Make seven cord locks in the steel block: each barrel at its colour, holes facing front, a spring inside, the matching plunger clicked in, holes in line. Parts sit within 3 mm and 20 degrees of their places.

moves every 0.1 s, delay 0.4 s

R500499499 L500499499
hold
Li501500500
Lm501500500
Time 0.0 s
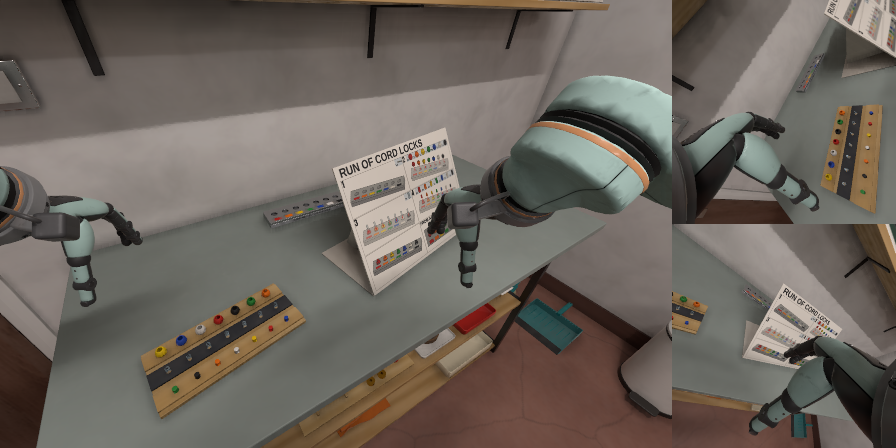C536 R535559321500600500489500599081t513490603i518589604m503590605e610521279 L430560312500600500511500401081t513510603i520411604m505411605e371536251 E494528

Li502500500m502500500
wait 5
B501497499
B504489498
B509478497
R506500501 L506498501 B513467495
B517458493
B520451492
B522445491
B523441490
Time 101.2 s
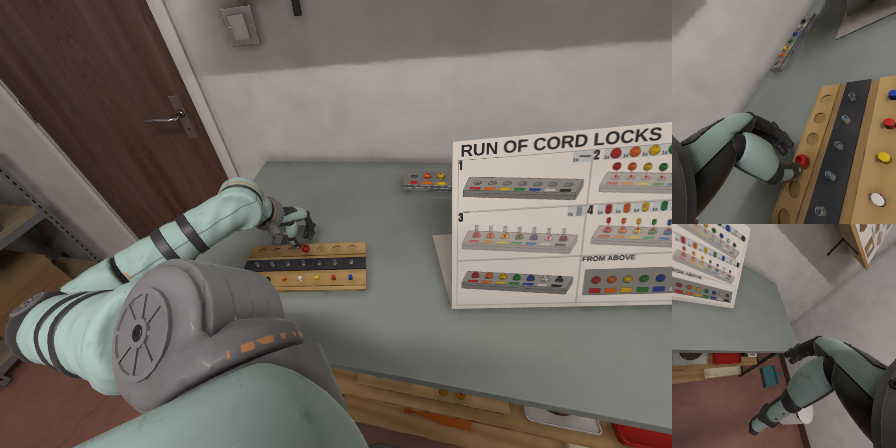C543 R600556230500600500588500547081t513490603i518589604m503590605e591518145 L463613364501600500444500417020t513477604i520444605m506445605e395573295 E562539

L499508499500500501500
L499507499
L499505500
hold
hold
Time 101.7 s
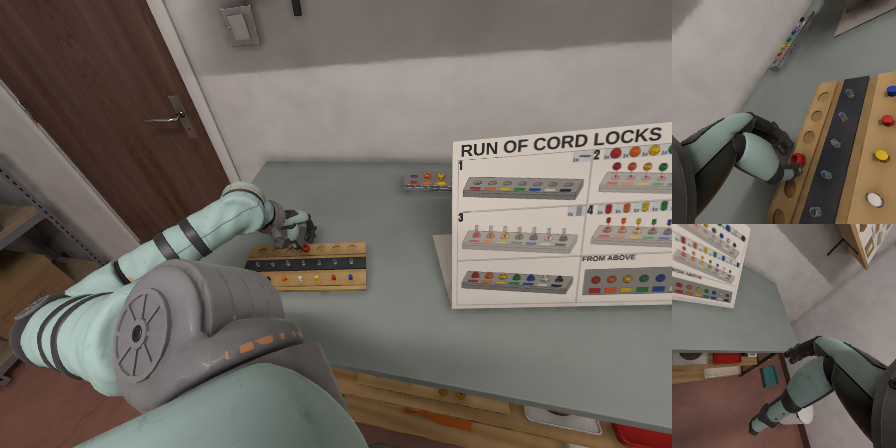C543 R600556230500600500588500547081t513490603i518589604m503590605e591518145 L463617364501600500444500417020t513477604i520444605m506445605e396576294 E562539

hold
Lt500495500i500504500m499505500
hold
Lt500495500i500505500m500505500
L499499499t500500499m500505500
Lt500499500i499500500m500499500
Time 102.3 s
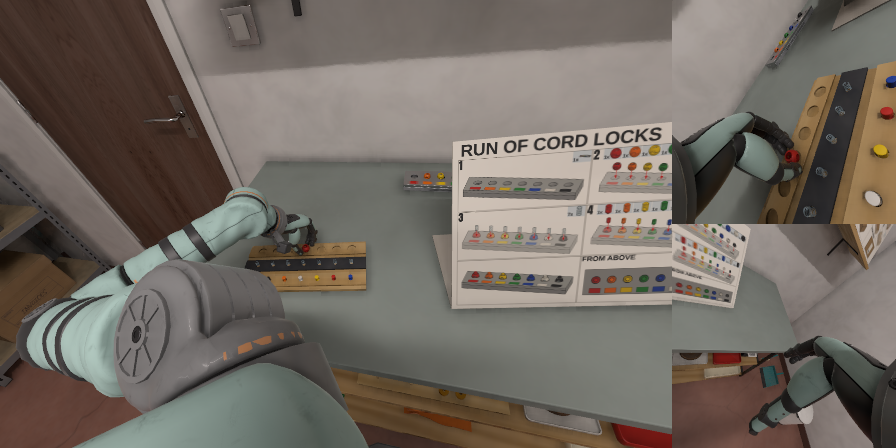C543 R600556230500600500588500547081t513490603i518589604m503590605e591518145 L463619364500600500444500417020t513477604i520444605m506445605e396577294 E562539

hold
hold
L500499499
L500498499i500501500
L500497499m500501500
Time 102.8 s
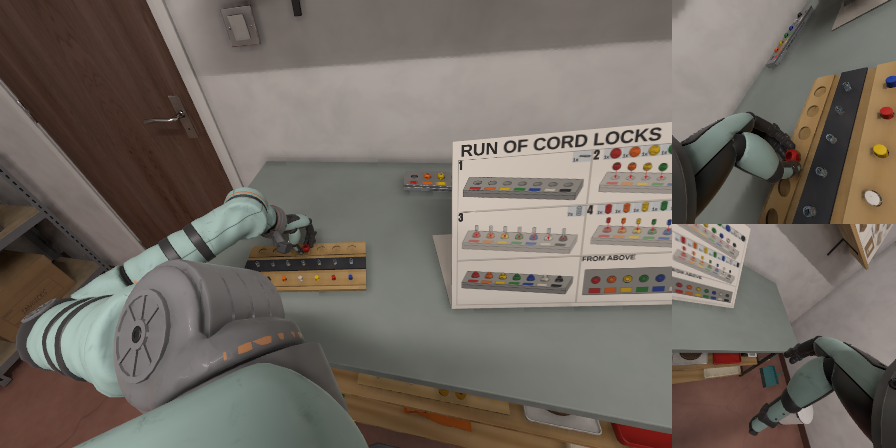C543 R600556230500600500588500547081t513490603i518589604m503590605e591518145 L463619364500600500444500417013t512474605i520448606m505450605e396577294 E562539

L499493500
L499487500t501499499
L504482502501501500500t501497499i500502499m500502499
L511479508501503500500
L521480517500505500500m500501500
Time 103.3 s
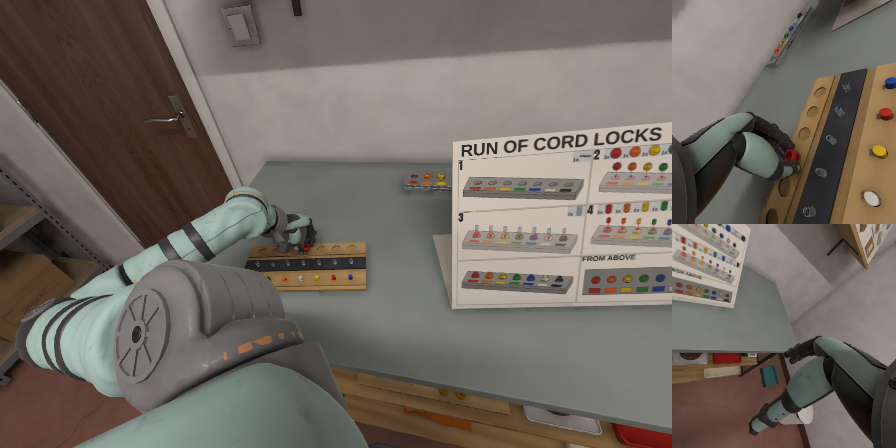C543 R600556230500600500588500547081t513490603i518589604m503590605e591518145 L463618364500600500444500417014t512474605i520447606m505448605e396576294 E562539

L532487525500506500500e517496544
L538494530500507500500
L540497532500507499500t500498500
L540497531501507499500
L540497531501507500500
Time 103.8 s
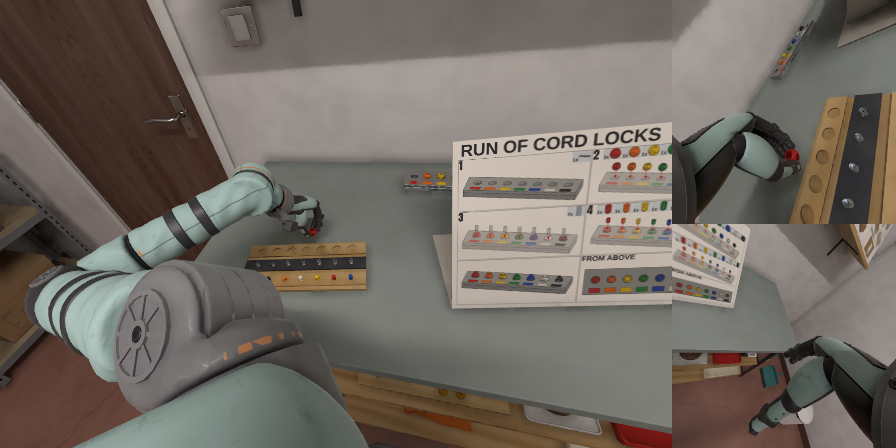C543 R600556230500600500588500547081t513490603i518589604m503590605e591518145 L470610370500600500440500420013t513473604i520447605m505449605e397571304 E562539

L541498531501508500500
L541498531501508499500e538498534
L540498531501507499500e540500530
L540498531501507499500e544502528
L540497531501507499500
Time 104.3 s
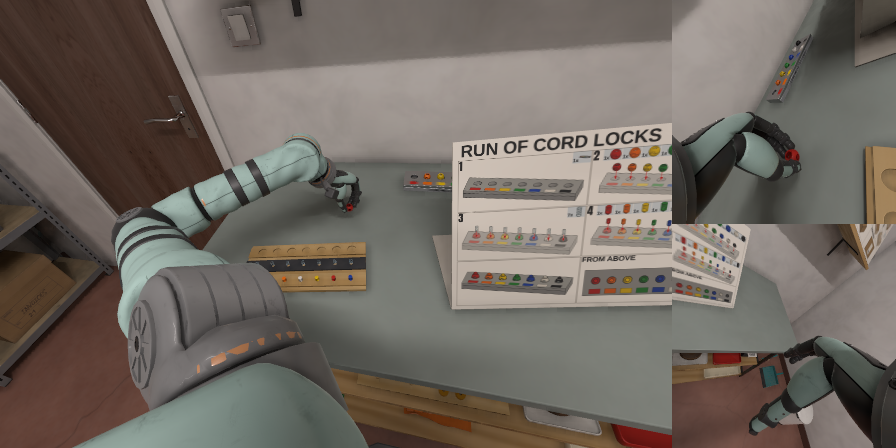C543 R600556230500600500588500547081t513490603i518589604m503590605e591518145 L492609388499600499429499429013t513474605i520447605m505449605e412569329 E562539

L541498531502507499500
L541498531502507499500
L541498531501507499500
L538499528501508499500
L533501523502508500500
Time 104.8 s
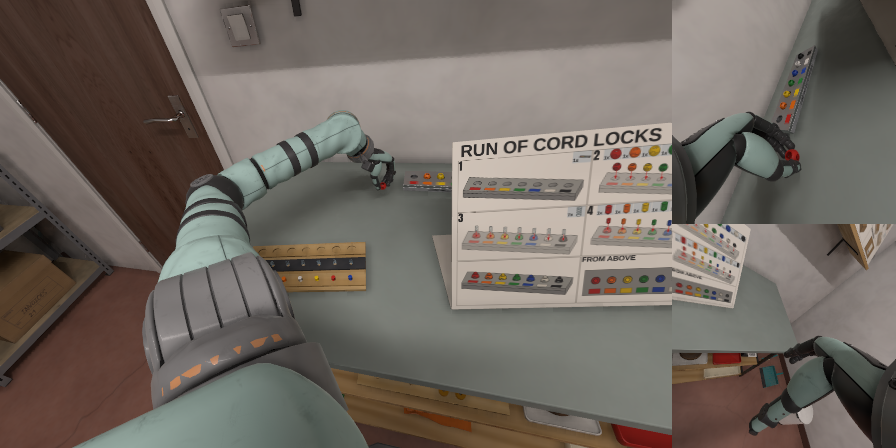C543 R600556230500600500588500547081t513490603i518589604m503590605e590518145 L514609406500600499420499440013t513474605i520447605m505449605e435568346 E562539

L524504515502507500500
L514507507501505500500
L506507501501503500500
L502503499501502500500
hold
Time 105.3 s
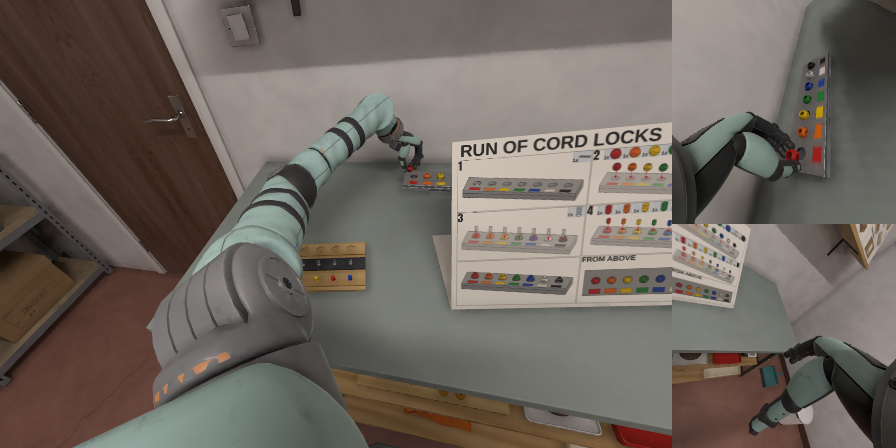C543 R600556230500600500588500547081t513490603i518589604m503590605e590518144 L533610421500600500413500452013t513474605i520447605m505449605e467571353 E562539

L500499498501500500500
hold
hold
L499502498
L499506498
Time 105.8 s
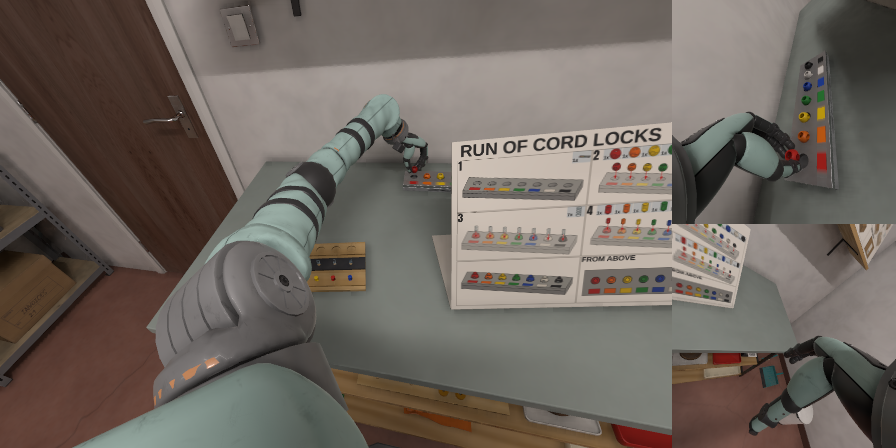C543 R600556230500600500588500547081t513490603i518589604m503590605e590518144 L536613423500600500411500455013t513474605i520447605m505449605e475571353 E562539

L499508498
L500507498
L500503498
hold
hold
